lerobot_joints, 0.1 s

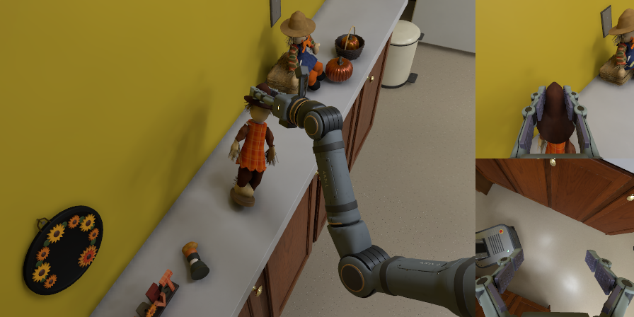R joints 45 14 73 36 -108 117, 635 -230 90, 18 39 -90, 93 -37 2, 106. L joints 35 30 97 6 -60 -6, 715 437 287, 91 33 -26, 19 -88 -44, 32. Torso joints 756. Camera -58 639 999, 63 -9 -77, -27 -96 -10
{"right_j1.pos": 45.0, "right_j2.pos": 14.1, "right_j3.pos": 73.3, "right_j4.pos": 36.3, "right_j5.pos": -107.7, "right_j6.pos": 116.8, "right_grip.pos": 100, "left_j1.pos": 35.0, "left_j2.pos": 30.0, "left_j3.pos": 96.6, "left_j4.pos": 5.5, "left_j5.pos": -60.0, "left_j6.pos": -6.1, "left_grip.pos": 31, "t1.pos": 756.2}

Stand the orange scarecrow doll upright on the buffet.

{"right_j1.pos": 44.9, "right_j2.pos": 14.2, "right_j3.pos": 73.4, "right_j4.pos": 36.2, "right_j5.pos": -107.7, "right_j6.pos": 116.8, "right_grip.pos": 100, "left_j1.pos": 32.6, "left_j2.pos": 34.5, "left_j3.pos": 99.3, "left_j4.pos": 4.7, "left_j5.pos": -54.7, "left_j6.pos": 6.8, "left_grip.pos": 22, "t1.pos": 756.3}
